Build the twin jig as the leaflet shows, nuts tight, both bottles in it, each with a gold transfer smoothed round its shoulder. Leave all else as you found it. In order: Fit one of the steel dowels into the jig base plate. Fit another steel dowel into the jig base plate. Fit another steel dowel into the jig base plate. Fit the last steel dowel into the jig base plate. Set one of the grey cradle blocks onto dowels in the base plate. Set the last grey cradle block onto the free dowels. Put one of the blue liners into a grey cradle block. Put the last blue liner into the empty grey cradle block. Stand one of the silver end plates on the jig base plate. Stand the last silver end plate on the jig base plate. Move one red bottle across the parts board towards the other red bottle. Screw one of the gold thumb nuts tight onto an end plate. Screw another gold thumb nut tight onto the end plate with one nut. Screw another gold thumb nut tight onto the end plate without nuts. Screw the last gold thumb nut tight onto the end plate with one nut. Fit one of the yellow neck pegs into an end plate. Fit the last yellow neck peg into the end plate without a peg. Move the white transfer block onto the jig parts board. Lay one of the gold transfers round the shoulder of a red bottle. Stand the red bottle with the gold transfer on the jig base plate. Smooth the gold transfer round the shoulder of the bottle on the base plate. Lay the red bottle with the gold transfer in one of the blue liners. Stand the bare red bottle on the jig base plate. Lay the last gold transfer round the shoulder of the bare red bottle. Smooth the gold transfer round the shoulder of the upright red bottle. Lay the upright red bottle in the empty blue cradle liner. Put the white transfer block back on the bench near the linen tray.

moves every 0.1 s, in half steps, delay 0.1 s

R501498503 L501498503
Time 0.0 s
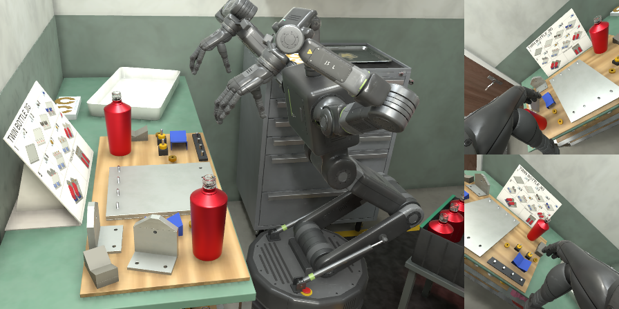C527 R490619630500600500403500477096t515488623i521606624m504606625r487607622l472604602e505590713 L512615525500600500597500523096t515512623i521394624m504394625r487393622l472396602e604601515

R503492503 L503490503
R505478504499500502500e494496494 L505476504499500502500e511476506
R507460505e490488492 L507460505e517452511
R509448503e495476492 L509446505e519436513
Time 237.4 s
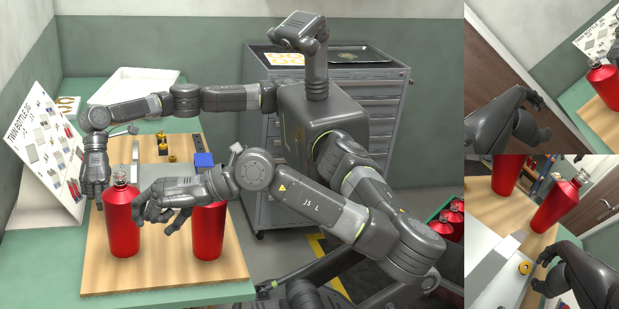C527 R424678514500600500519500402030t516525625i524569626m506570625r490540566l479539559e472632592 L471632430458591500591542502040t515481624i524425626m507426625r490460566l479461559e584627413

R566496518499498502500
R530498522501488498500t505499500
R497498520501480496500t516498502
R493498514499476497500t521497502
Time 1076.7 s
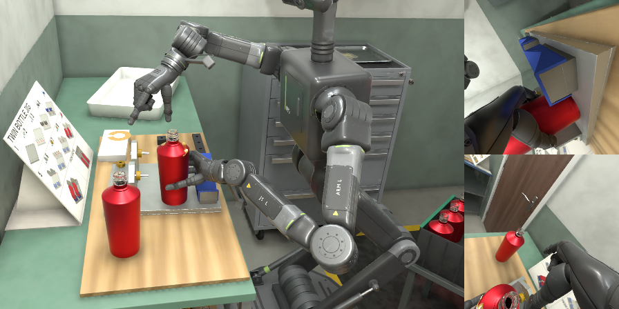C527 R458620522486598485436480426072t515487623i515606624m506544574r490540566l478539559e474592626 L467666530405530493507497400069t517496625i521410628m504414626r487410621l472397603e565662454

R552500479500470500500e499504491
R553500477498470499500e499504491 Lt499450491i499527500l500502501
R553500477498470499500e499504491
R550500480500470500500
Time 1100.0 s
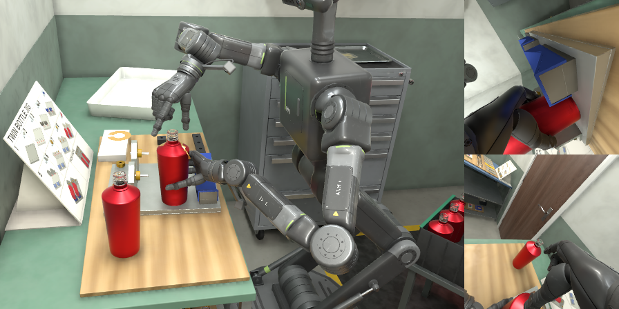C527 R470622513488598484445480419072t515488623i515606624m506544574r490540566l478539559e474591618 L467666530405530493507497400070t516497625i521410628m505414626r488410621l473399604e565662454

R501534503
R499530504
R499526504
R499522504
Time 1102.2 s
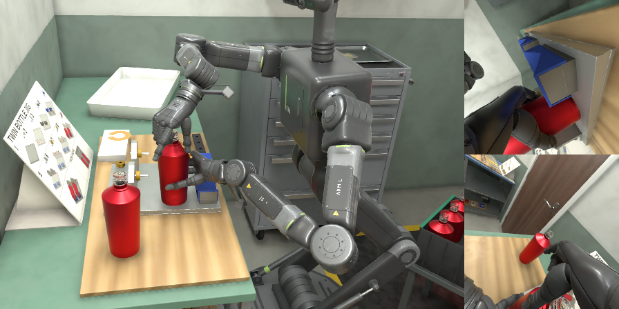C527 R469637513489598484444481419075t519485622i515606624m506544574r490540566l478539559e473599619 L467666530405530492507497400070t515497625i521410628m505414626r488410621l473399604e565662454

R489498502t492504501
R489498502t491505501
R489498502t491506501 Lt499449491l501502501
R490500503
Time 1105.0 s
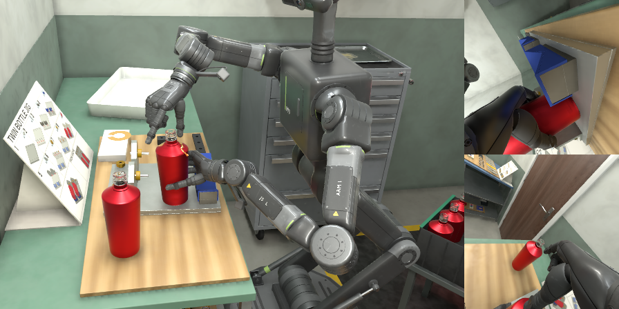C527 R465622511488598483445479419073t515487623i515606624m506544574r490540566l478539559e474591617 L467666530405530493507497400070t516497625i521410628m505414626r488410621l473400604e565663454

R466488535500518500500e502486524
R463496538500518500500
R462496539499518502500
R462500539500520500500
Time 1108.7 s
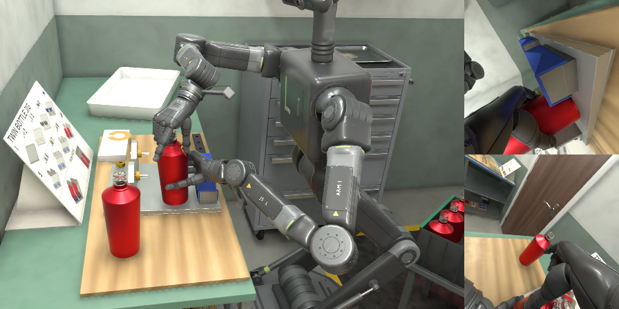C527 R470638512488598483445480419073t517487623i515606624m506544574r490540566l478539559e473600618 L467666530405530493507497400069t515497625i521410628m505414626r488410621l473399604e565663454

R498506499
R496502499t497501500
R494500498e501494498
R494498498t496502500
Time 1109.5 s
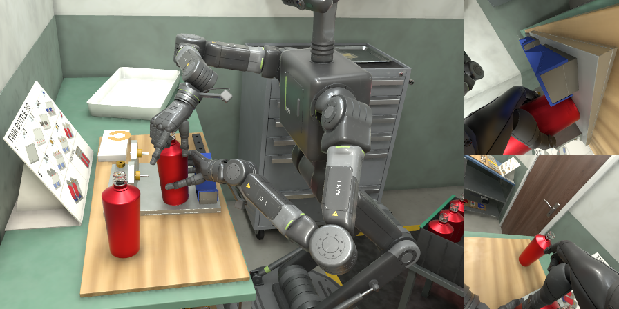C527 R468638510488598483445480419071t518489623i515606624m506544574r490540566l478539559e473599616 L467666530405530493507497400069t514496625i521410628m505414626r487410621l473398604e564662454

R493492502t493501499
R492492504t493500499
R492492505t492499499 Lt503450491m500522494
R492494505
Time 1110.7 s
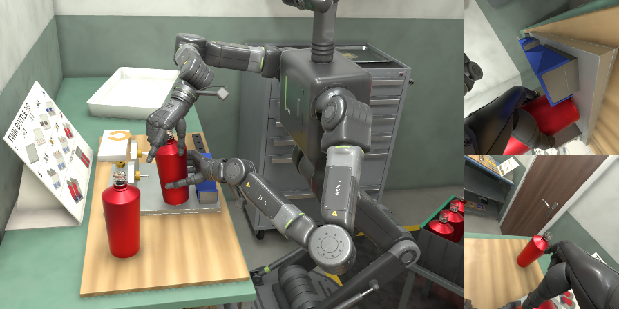C527 R466637510489598483444480419071t517489623i515606624m506544574r490540566l478539559e473599617 L467666530405531492507496400069t514496625i521410628m504413626r487412622l472398604e564662454

R498482506t485498497
Rt492498498 Lr501500500
R499498502t498499499
Rt500499500 Lr501502500
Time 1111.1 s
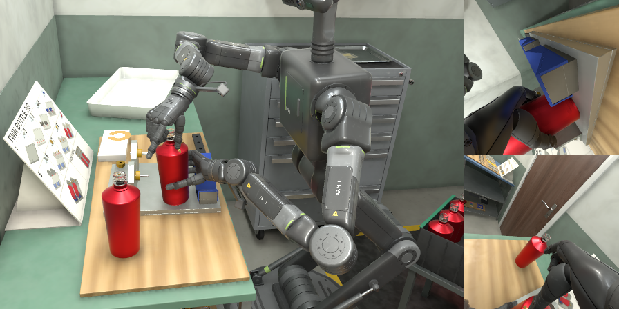C527 R466634510488598484445480419073t506487621i515606624m506544574r490540566l478539559e473598617 L467666530405530493507496400069t516496625i521410628m504414626r488411622l473398604e565663454

Rt502500500 Lr500505500
R501494503t504500500
R503486503t505500500 Lr500501500
R504472501t506501501 Lr500497500
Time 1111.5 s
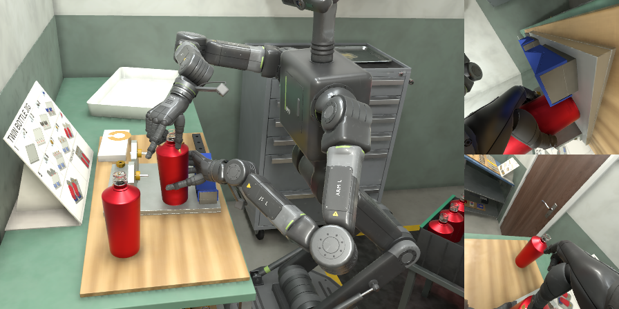C527 R466634510488598484445480419074t510486621i515606624m506544574r490540566l478539559e473597617 L467666530405530493507497400069t517496625i521410628m503414626r488412622l473399604e565663454

R504458499
R504448499t503501501 Lt502450491m501522494r500503500
R504444501t500501501 Lt501450491r500508500
R495450509500504500500t500500501e507468505
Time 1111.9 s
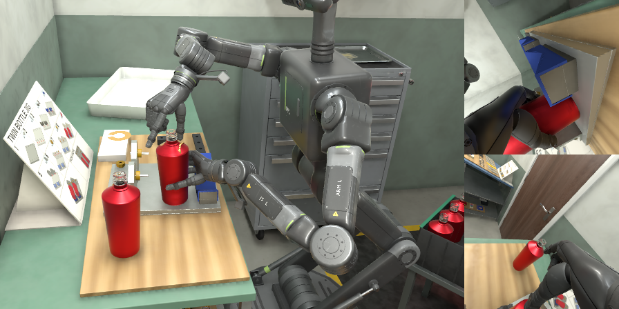C527 R466624510488598483445480419072t514488623i515606624m506544574r490540566l478539559e474592616 L467666530405530493507497400069t517496625i521410628m504414626r488413622l473399604e565663454

R478468524500512500500t501500500 Lr500497500
R465484536500516500500
R462496541500518500500 Lr500499500l501500500
R462498539500518500500 Lt501450491r500507500
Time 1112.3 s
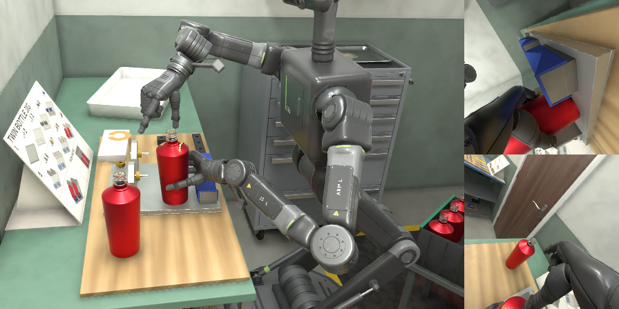C527 R460620516487598485437480425072t515488623i515606624m506544574r490540566l478539559e474589620 L467666530405530493507497400069t517496625i521410628m504414626r487410622l473398604e565662454

R460498541500520500500
R463498538500518500500 Lt501450491r500502500l499500500
R466498535499516502500 Lr500497500
R478498526499512502500
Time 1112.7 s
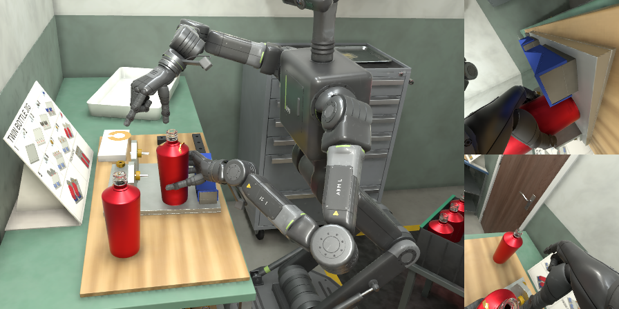C527 R451620523485598486428479434072t515488623i515606624m506544574r490540566l478539559e474590625 L467666530405530493507497400069t517496625i521410628m504414626r488412622l473398603e565662454

R490498516 Lt500450491r500503500l499500500
Lr500507500
R501498503
Lr500499500
R508498496500498500500 Lr500497500
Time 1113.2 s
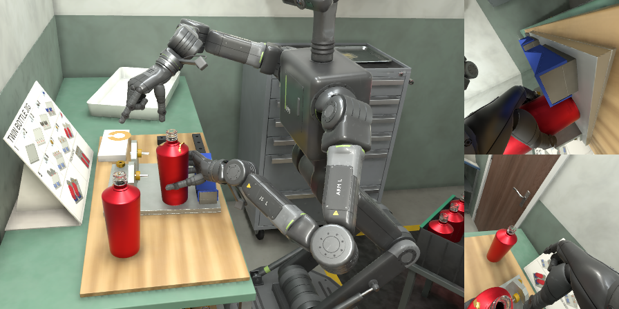C527 R450620525484598487426479436072t515488623i515606624m506544574r490540566l478539559e474590626 L467666530405530493507497400069t516496625i521410628m504414626r487413622l473398604e565662454

R523498483500492500500 Lr500499500
R536498471500486500500e501494479 Lt500450491m501522494r500507499
R542498466500482500500e501496479
R543496464500482500500e502494477 Lr500500499
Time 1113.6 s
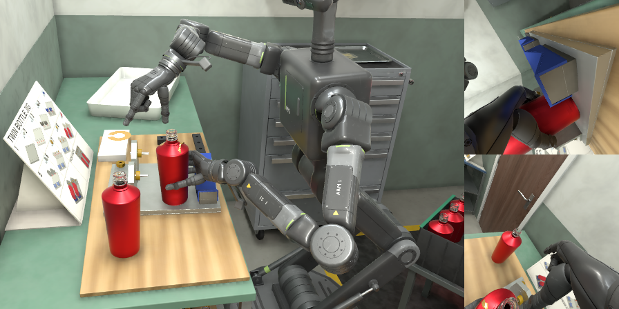C527 R455620520485598486431479431072t515488623i515606624m506544574r490540566l478539559e474589623 L467666530405530493507497400069t516496625i521410628m504414626r487413622l473398603e565662454

R543496464500482500500 Lr500497500
R543500464500482500500
R542502466498482499500 Lt500450491r500502501
R532510476498486499500 Lr500506500l499500500
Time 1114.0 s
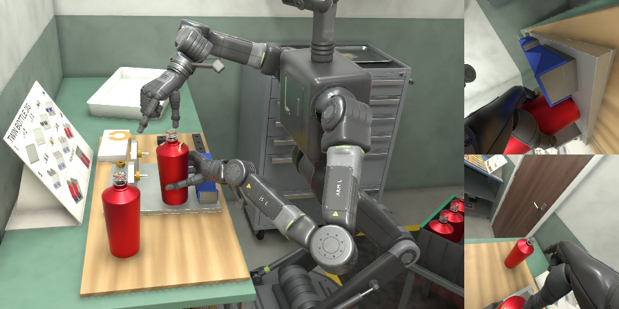C527 R464620512487598484441480422072t515488623i515606624m506544574r490540566l478539559e475589617 L467666530405530493507497400069t516496625i521410628m504414626r487410621l473398603e565663454

R517522489500492500500
R507532498500496500500 Lr500501500
R501534503 Lr500497500
R499530504
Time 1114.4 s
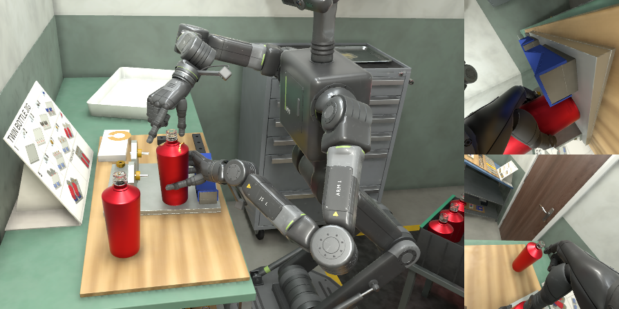C527 R467626509488598483445480419072t515488623i515606624m506544574r490540566l478539559e474593616 L467666530405530493507497400069t516496625i521410628m504414626r487412622l473398603e565663454

R501526504 Lr500504500
R501520504 Lr500508500
R501518504 Lt499450491r500505500
R501516504 Lr500498500
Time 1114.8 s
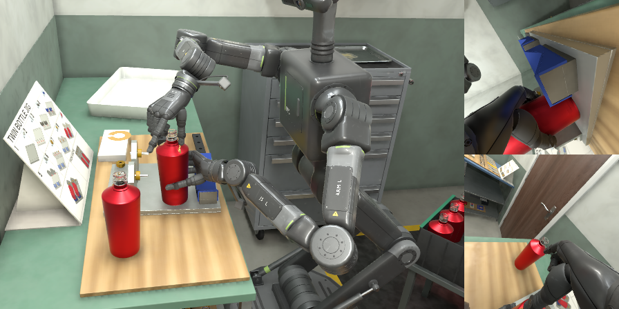C527 R466631510488598483445479419072t515488623i515606624m506544574r490540566l478539559e473596616 L467666530405530493507497400069t516496625i521410628m504414626r487413622l473398603e565663454

R501516504
R501512504 Lr500501500
R501504503 Lr500507500
hold
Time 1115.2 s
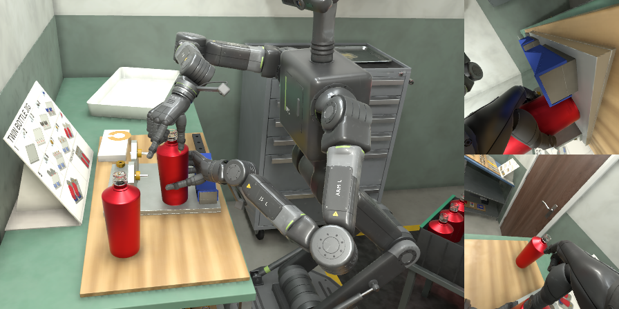C527 R466635510488598483445480419072t515488623i515606624m506544574r490540566l478539559e473598617 L467666530405530493507497400069t516496625i521410628m504414626r487412622l473398603e565663454

Lr500500499
Lr500497500
R501502503
R501510503e500500500 Lr500503500
R501514503 Lr500508500
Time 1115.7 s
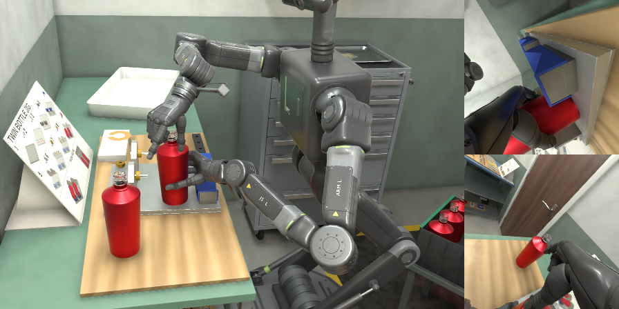C527 R466636510488598483445480419072t516488623i515606624m506544574r490540566l478539559e473598617 L467666530405530493507497400069t516496625i521410628m504414626r487411622l473398603e565663454

R499510502
R497510501 Lr500498500
R495508502t497501500
R493506502 Lr501500500
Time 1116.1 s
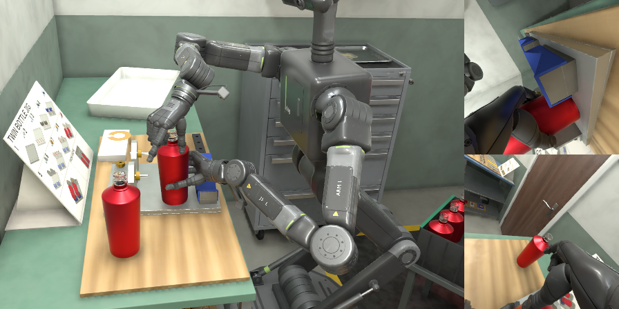C527 R466637509489598483445480419073t518487623i515606624m506544574r490540566l478539559e473598616 L467666530405530493507497400069t516496625i521410628m504414626r487411622l473397603e565663454

R493504502t495501500 Li499524501r500507500l498501500
R493504502
R490504503t494503500 Lt500450491i499526500r500502500
R490504503t493503500 Li499529500r500497500l499501501
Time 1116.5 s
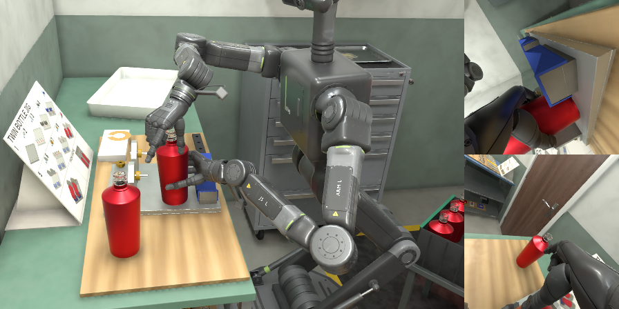C527 R465637509489598484445480419074t519486622i515606624m506544574r490540566l478539559e473598616 L467666530405530493507497400070t516496625i521408628m504414626r487413622l472398604e565663454

R490502503t491504500
R490502503t491504500 Li499525500r500504500
R490502505t491504500 Lr500507500l500499500
R490504505t491504500
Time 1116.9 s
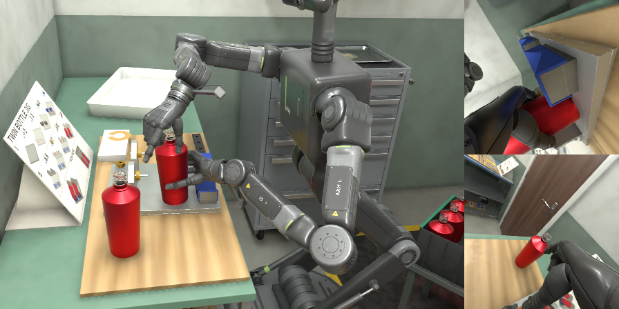C527 R464636509489598484444480419072t518488622i515606624m506544574r490540566l478539559e473598615 L467666530405530493507497400070t515496625i520409628m504413626r487412622l472398604e565662454

R490504505t491505500 Lm501523494r500502500
R490506505t490505500
Rt490505500 Lr501504500l500501500
R492508505t490505500 Lr501506499
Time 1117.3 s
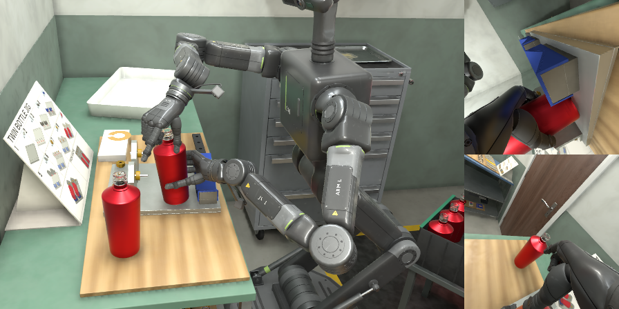C527 R463636509489598484444481419071t517489622i515606624m506544574r490540566l478539559e473598615 L467666530405530493506497400070t515496625i520409628m505413626r487412622l472399604e564662454

R492510504t490505500
R492504504t490504500 Lr500504500l499500500
R494496504t489504500 Lr500501500
R494490504
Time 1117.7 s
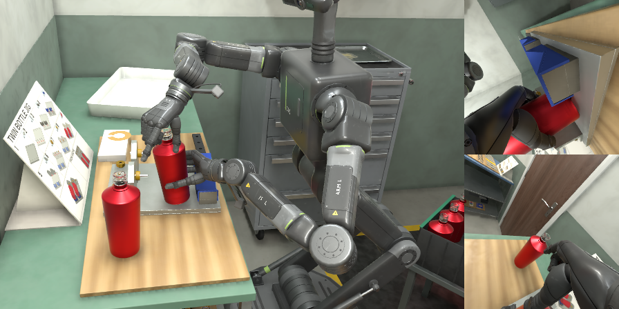C527 R463635509489598484444481419068t511492623i515606624m506544574r490540566l478539559e473598615 L467666530405531493506497400070t515496625i520410628m505414626r487412622l473400605e564662454

R497490503t495502500 Lt502450491r500505500
Rt501500500
Rt507496500
Rt508494500 Lr500501500
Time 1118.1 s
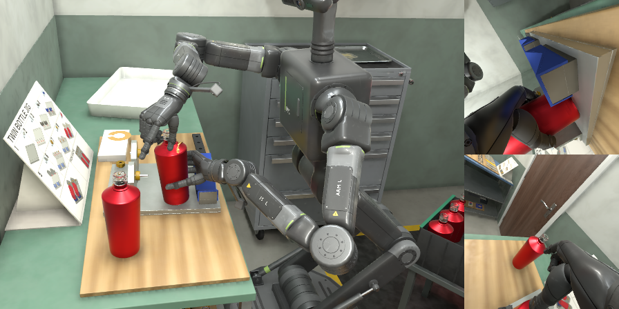C527 R462634509488598483445480419067t509493623i515606624m506544574r490540566l478539559e473598616 L467666530405530493507497400070t515496625i520410628m505414626r487412622l473400605e565663454

hold
R502490501
R503480499 Lr500505500l499499500
R505466498
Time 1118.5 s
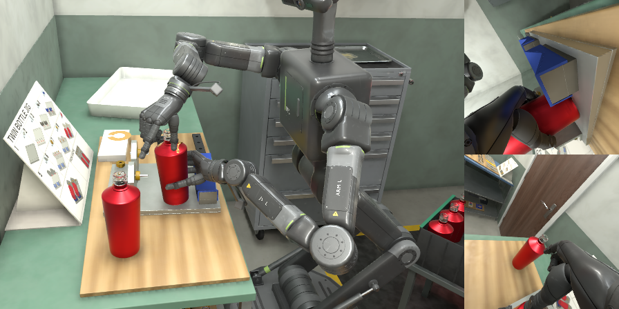C527 R462633508488598483445479419073t515487623i515606624m506544574r490540566l478539559e473597616 L467666530405530493507497400069t515496625i520410628m505414626r487412622l473400604e565663454

R504454499
R504446501e507466498 Lr500501500l499497498
R501446504
R491458518500506500500 Lm500523494l499496498
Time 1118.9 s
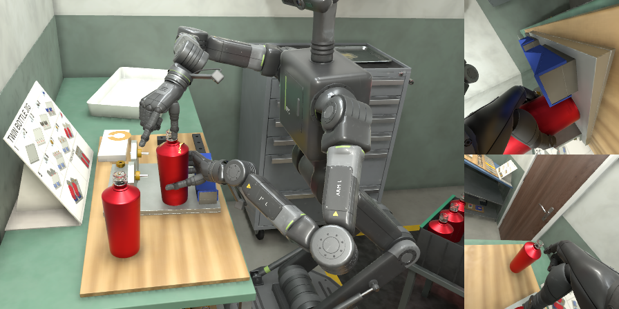C527 R462623508488598483445479419072t515487623i515606624m506544574r490540566l478539559e474591615 L467667530405530493507497400069t515496625i521409628m504414626r487412622l472397603e565662454

R480476533500514500500 Lr501503500l500502501
R474490544500518500500
R470496547500520500500
R470498547500520500500
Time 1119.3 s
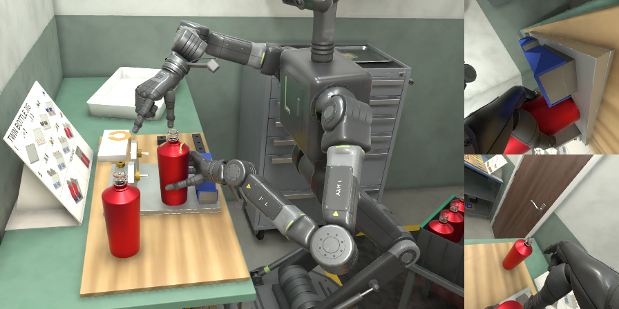C527 R457620516486598485436480426072t515487623i515606624m506544574r490540566l478539559e474590620 L467667530405530493507497400069t515496625i521409628m504414626r488412622l472398603e565662454

R470498547500518500500 Lr500502500l500499500
R474498542500516500500
R478498537500516500500e502492524
R487498523
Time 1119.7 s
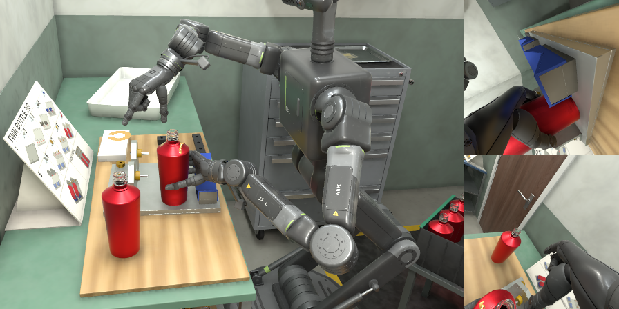C527 R451620524485598486427480435072t515487623i515606624m506544574r490540566l478539559e474589626 L467667530405530493507497400069t516496625i521410628m504414626r487412622l472396603e565663454

R497496509
hold
Lr500501500l500502501
R501498503
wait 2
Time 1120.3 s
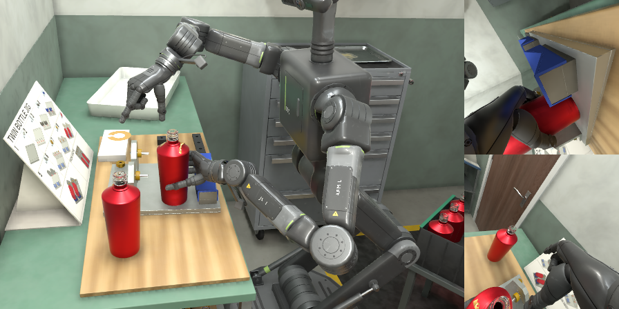C527 R450620525485598487426480436072t515488623i515606624m506544574r490540566l478539559e474589627 L467667530405530493507497400069t516496625i521410628m504414626r487412622l472396603e565663454

hold
Lt500450491r500502500l500499500
hold
hold
Lr500501500l501503501
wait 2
R519498490499494502500 Lt499449491l500503501
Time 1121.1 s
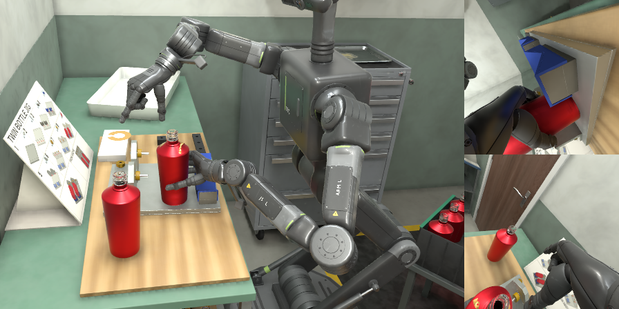C527 R450620525485598487426480436072t515487623i515606624m506544574r490540566l478539559e474589627 L467666530405530493507497400069t517496625i520410628m504414626r487412622l472399604e565663454

R533498478499488502500
R543498469500484500500
R546498468500482500500
R546498468500482500500 Lt497449491r501500500
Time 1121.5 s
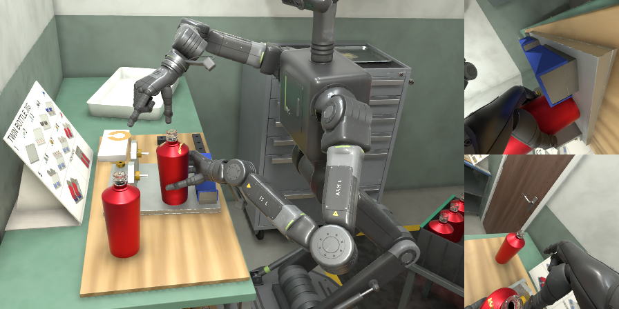C527 R457620519486598485434479428072t515488623i515606624m506544574r490540566l478539559e474589623 L467666530405530493507497400069t517497625i520410628m504414626r487413622l472400605e565663454

R546498468500482500500
R543500469500482500500
R540504472500484500500 Li500524501r500501500
R527516484500490500500
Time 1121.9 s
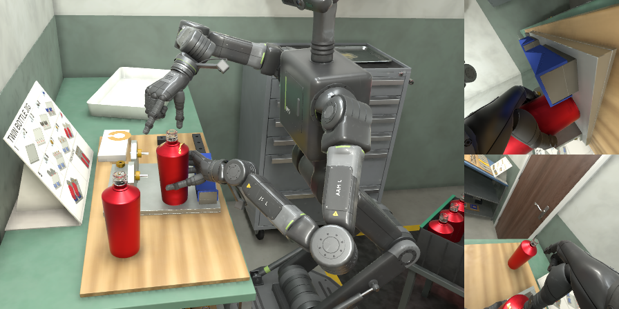C527 R466620512487598484443479420072t515488623i515606624m506544574r490540566l478539559e474590618 L467666530405530493507497400070t517497625i520409628m503414626r488412622l472400605e565663454

R513526494498494499500e498508499
R501532503e496516505 Lt496449491i500528500m502521494
R498532506500500500500e496516505
R501528504
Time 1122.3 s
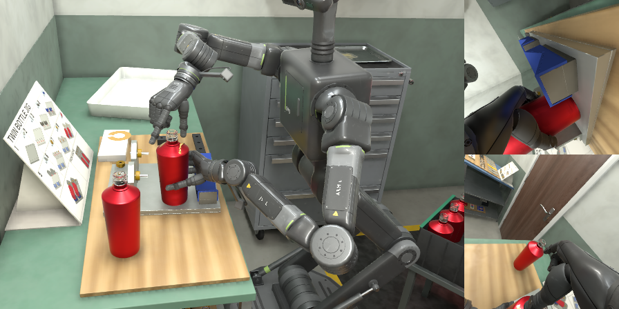C527 R468627511488598483445479419072t515487623i515606624m506544574r490540566l478539559e474593618 L467666530405530493507497400070t516498625i521410628m505415626r488413622l472400605e565662454

R501522503 Li500523500r500499500l499500500
R501518504
R501516504 Lr500500499
R501516504 Lr500504499l499500500
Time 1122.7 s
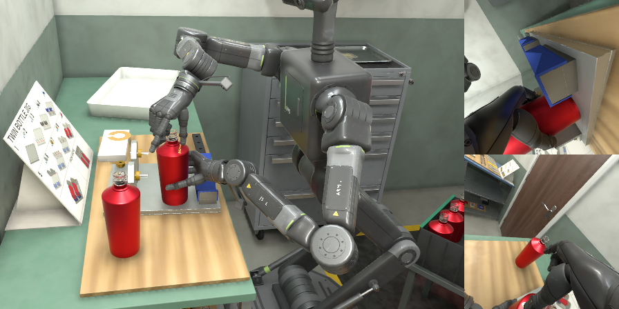C527 R467632511488598483445480419072t515487623i515606624m506544574r490540566l478539559e473595618 L467666530405530493507497400070t516497625i522411628m505415626r488412622l472399604e565662454

R501514503 Lr500502500
R501508503 Lr500497500
hold
Lr500501500l500499500
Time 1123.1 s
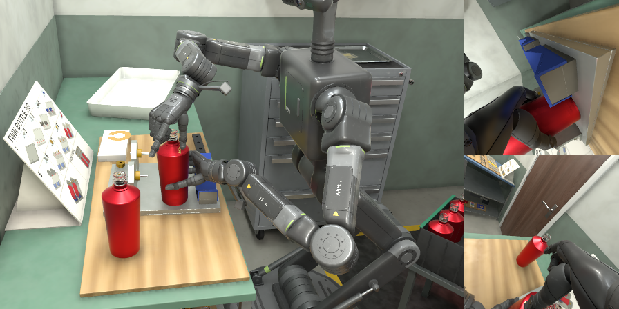C527 R467634511488598483445480419072t515487623i515606624m506544574r490540566l478539559e473597618 L467666530405530493507497400070t515497625i522410628m505415626r488411621l472399604e565662454

Lr500506500
R501498503
R501504503 Li498523500m500522494r499500500l499497498
R501512503 Lt500449491r500498500
